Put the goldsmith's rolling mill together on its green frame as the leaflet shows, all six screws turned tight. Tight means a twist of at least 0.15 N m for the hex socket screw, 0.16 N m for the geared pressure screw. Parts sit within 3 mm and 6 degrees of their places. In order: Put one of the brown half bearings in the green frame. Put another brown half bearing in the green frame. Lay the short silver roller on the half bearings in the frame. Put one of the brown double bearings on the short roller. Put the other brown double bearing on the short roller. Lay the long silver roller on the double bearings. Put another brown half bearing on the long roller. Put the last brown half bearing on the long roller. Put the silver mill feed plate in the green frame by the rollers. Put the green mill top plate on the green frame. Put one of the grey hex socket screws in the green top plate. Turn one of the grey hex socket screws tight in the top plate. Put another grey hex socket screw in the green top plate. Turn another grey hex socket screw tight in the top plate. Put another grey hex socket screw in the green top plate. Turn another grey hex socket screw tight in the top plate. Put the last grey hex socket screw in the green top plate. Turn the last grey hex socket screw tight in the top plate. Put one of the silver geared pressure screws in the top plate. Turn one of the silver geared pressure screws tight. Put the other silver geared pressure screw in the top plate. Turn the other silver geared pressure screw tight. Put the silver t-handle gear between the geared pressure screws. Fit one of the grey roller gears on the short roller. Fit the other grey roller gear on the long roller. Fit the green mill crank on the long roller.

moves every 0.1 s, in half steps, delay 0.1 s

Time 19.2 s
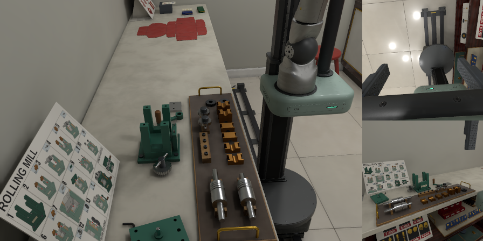C534 R641590425500600500400500499110e613519511

hold
B504500500
B516500500
B531500500
B544500500
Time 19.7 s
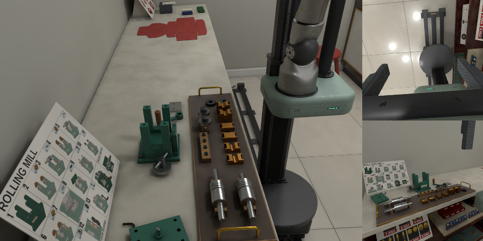C534 R641590421500600499400500499110e613519508

B553500500
B557500500
B556499499
B550499499
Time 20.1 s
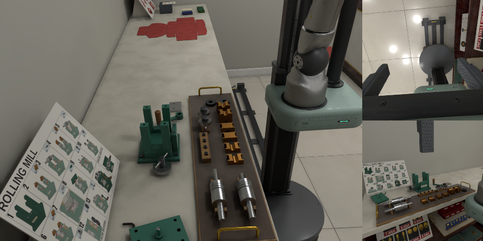C534 R641591397500600500400500499110e613519486

B540500500
B528500500
B513500500
hold
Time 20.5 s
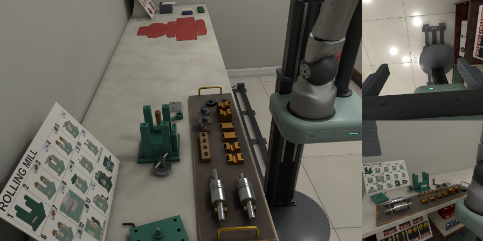C534 R641591381500600500400500500110e613519468

hold
hold
hold
hold
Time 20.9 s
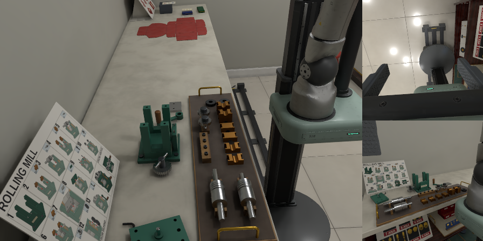C534 R641590382500600500400500499110e613519467

R483502511500506500500
R461504524500514500500
R436508537500524500500
R419516548500532500495
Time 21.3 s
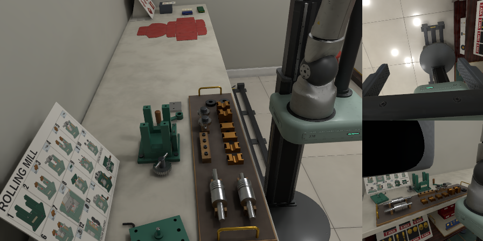C534 R635591385500600500400500507110e612519470

R412524553500534500500
R413528554500534500490
R416534551500534500500
R416538551501534501490
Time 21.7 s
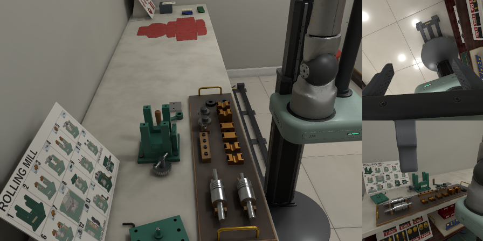C534 R616597397500600499405501532095e607518483

R416540551501534501500
R417544550500534500490
R417546550500534500500
R419548548501534501490
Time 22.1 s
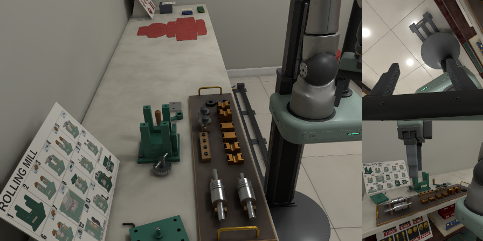C534 R598606408501600499417501556075e604518493

R420550547501534501500
R422552548500534500490
R422552548500534500500
R420552547501534501495
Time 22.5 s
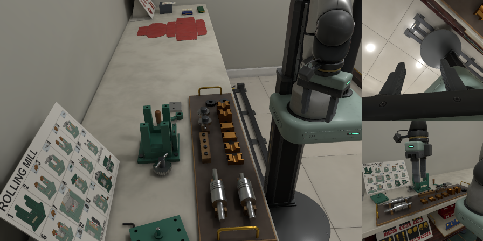C534 R580618419501600500435501576055e605519496

R422552546501534501500
R423552547499534501500
R423552547499534501500
R420554547501534501500
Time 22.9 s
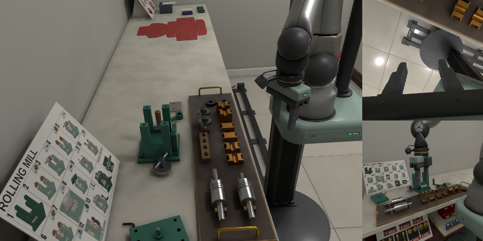C534 R563629429501600499456501590050e604518491

R419554546501534501500
R420552547501534501500
R420548547499534501500
R423546544499532501500
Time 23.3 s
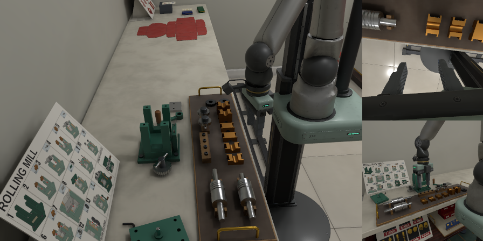C534 R545641440501600500481500598050e600518477

R439536537501526501500
R456526526501518501500
R476512512
R491504503500502500500
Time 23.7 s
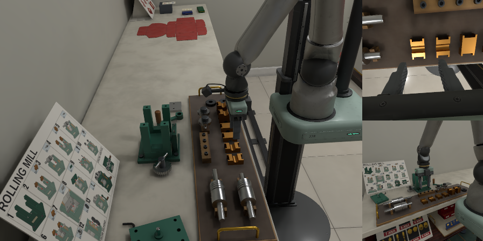C534 R533648447500600500499500600050e592522463

R501500499
hold
hold
R500500500
R500510497
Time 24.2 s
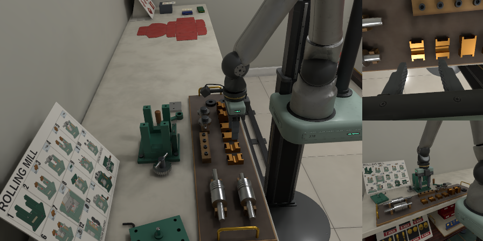C534 R533648447500600500499500600050e591522462

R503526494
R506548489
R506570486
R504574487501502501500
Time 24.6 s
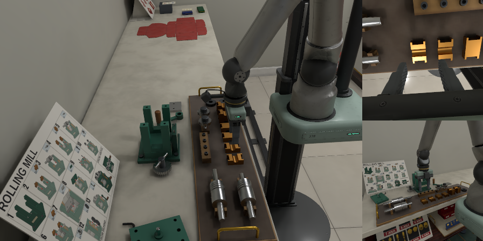C534 R533654446500600500499500600050e588524457

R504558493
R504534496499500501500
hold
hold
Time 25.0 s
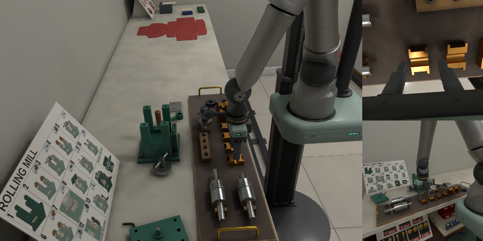C534 R534667444500600500500500600050e579529448

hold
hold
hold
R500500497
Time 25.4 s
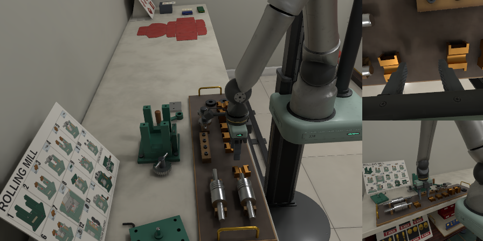C534 R534667444500600500499500600050e579529448

R506496486500498500500
R515492469500496500494
R523492449500496500500
R528496437500494500500
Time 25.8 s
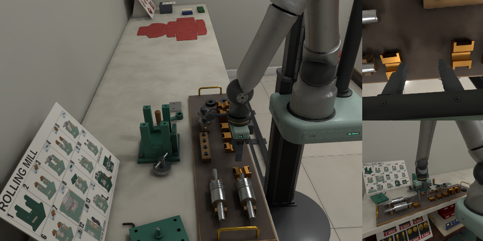C534 R536666440500600500498500600046e581529447

R525504445
R517510463500496500500
R509508483
R503504494
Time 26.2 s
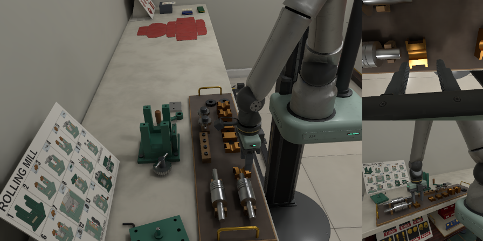C534 R541667429499600500494500600044e585530443

hold
hold
R501508499
R501516496
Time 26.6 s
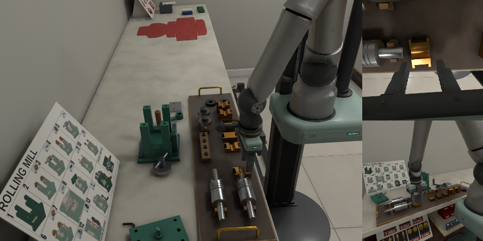C534 R541667428499600500494500600044e585530442

R500524497
R499526499
R500522500
R499512499
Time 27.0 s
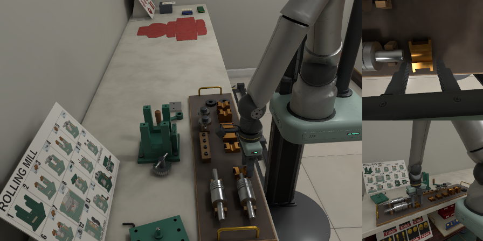C534 R541672428500600500494500600044e582533439

hold
R500502500
hold
hold
R500500500500500500460
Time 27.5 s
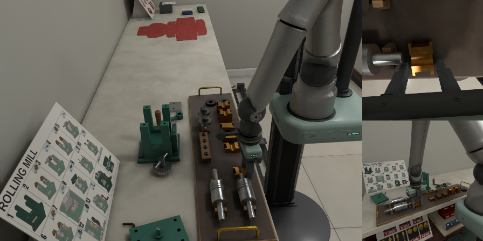C534 R541674428499600500494500600044e580534438

R500500500500500500460
R501500499500500500490
R500500500500500500490
R500496500500500500490
R497486503
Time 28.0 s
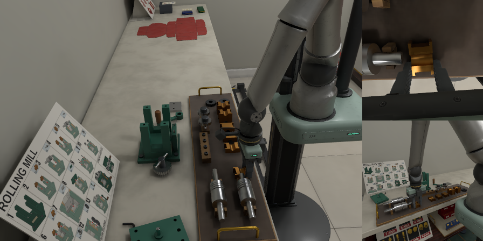C534 R541674428500600500494500600033e580534438

R493472507
R481446518
R467422526
R453414529500502500500
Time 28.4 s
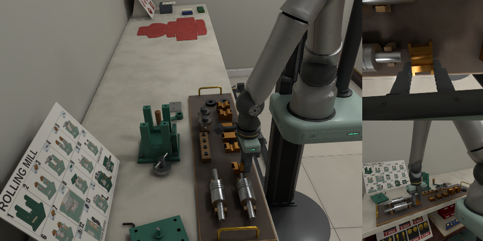C534 R539667430500600500494500600033e584530443

R440416527
R429422527500502500500
R420428527500502500500
R413438526500502500500
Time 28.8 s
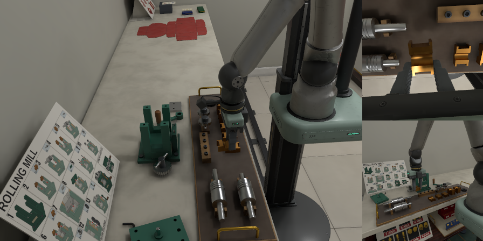C534 R527649436500600500495500600033e588525453

R409448527500502500500
R405458531
R401466535501502501500
R399478537501504501500
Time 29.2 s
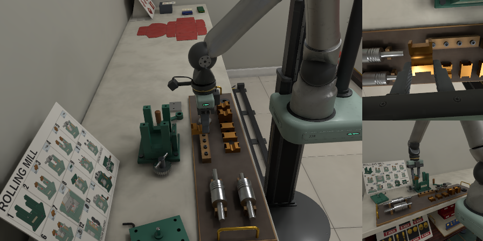C534 R507637442500600500497500600033e581527453

R398488538
R398498538499502501500e425544481
R402506537
R422512529
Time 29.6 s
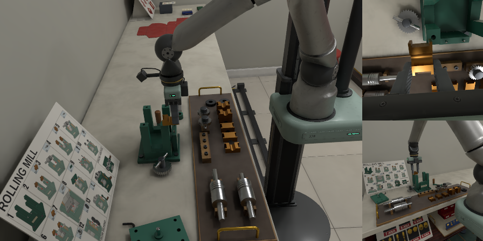C534 R485634451500600500499500600033e566535449

R447510521
R476504510
hold
R500500500
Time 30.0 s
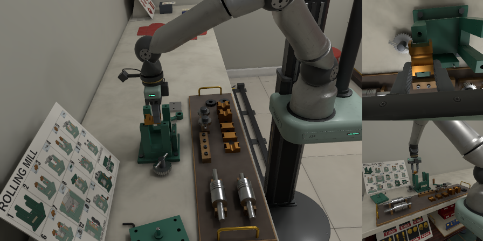C534 R472636455500600500499500600033e555542448

R500500500500502500500
hold
hold
R503504497
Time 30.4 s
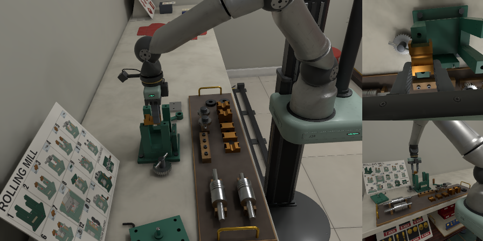C534 R472636455500600500500500600033e555542448

R506510497
R506512497
R503512500
R500520500
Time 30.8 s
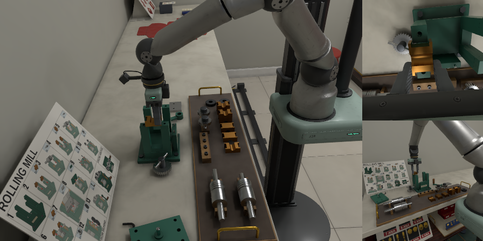C534 R473638455500600500500500600033e555542448

R500528500
R500536500
R500540500
R500544500
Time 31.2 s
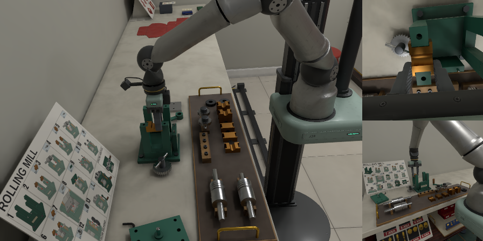C534 R473644455500600500500500600033e553544447

R500544500
R501544499
R500542500
R500534500
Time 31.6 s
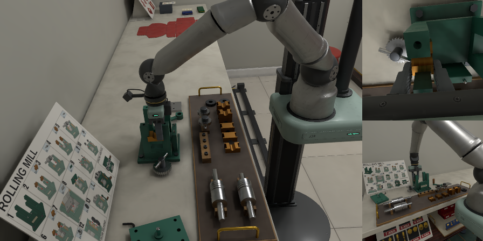C534 R473654455500600500500500600033e550548446

R500528500
R500518500
R500510500
R500504500
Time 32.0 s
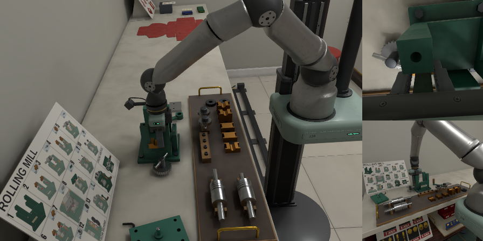C534 R473661455500600500500500600033e547551445

hold
hold
R500500500500500500510
R500500500500500500507
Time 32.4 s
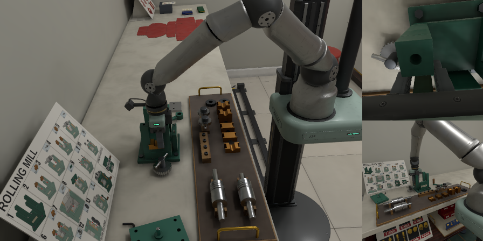C534 R473661455500600500500500600035e547551445

hold
hold
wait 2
R500488500
R500472500
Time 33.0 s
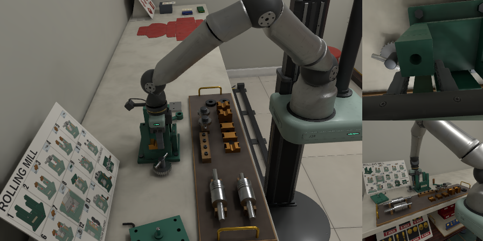C534 R473661455500600500500500600040e547551445

R500452500
R500440500
R500434500
R503434500
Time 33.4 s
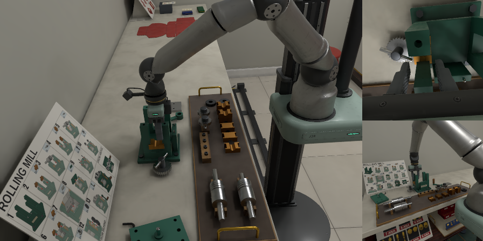C534 R473650455500600500500500600040e550547446

R520440500
R541452502
R571474507
R595496508500498500505
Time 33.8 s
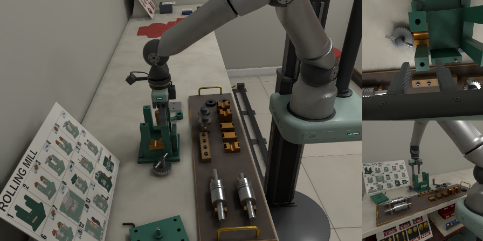C534 R479638455499600499500501600040e558539449

R605514507
R603528506501500499505
R600542506
R599550507
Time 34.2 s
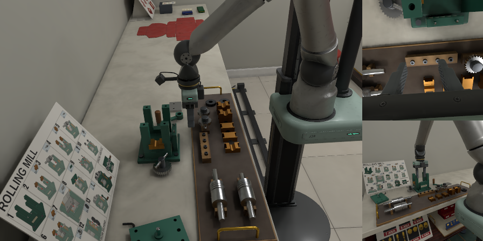C534 R502642457499600500499500600050e573530454

R593556507
R589562505
R583568505
R578570505
